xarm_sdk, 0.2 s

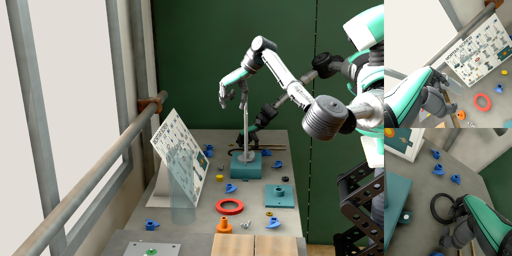R 545 -339 22, -2 0 -100, 96 -27 -2, 17, tips 16 23 106, 18 66 107, 6 43 74, -10 40 66, -22 39 59. L 520 203 395, 0 0 -100, -100 0 0, 27, tips 15 -18 124, 15 -76 125, 6 -43 74, -10 -40 66, -21 -39 60. Base. Camera 284 1599 795, 25 -91 -32, -97 -25 -5
right.set_servo_cartesian([544.8, -339.4, 21.8, -179.1, 0.2, 74.6])
right.set_gripper_position(149)
right.move_thumb(16.5, 22.7, 106.2)
right.move_index(17.5, 65.6, 106.9)
right.move_middle(5.9, 43.3, 73.5)
right.move_ring(-10.2, 40.0, 65.9)
right.move_little(-21.5, 39.3, 59.2)
left.set_servo_cartesian([520.5, 202.8, 394.6, -179.9, 0.0, -89.9])
left.set_gripper_position(241)
left.move_thumb(14.6, -17.6, 124.3)
left.move_index(15.1, -76.4, 125.2)
left.move_middle(6.5, -43.4, 74.5)
left.move_ring(-10.1, -40.1, 66.1)
left.move_little(-21.4, -39.1, 59.6)
base.move(0.0, 0.0, 0.0)

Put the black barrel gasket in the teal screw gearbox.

right.set_servo_cartesian([547.0, -338.4, 20.4, -179.1, 0.2, 74.6])
right.set_gripper_position(137)
right.move_thumb(17.4, 25.7, 106.2)
right.move_index(17.2, 66.3, 107.7)
right.move_middle(5.9, 43.3, 75.0)
right.move_ring(-9.2, 40.0, 66.3)
right.move_little(-20.5, 39.3, 59.5)
left.set_servo_cartesian([520.7, 202.9, 394.5, -179.9, 0.0, -89.9])
left.set_gripper_position(245)
left.move_thumb(14.5, -16.9, 124.5)
left.move_index(14.8, -75.9, 125.3)
left.move_middle(6.5, -43.4, 74.6)
left.move_ring(-10.1, -40.1, 66.5)
left.move_little(-21.1, -38.9, 60.1)
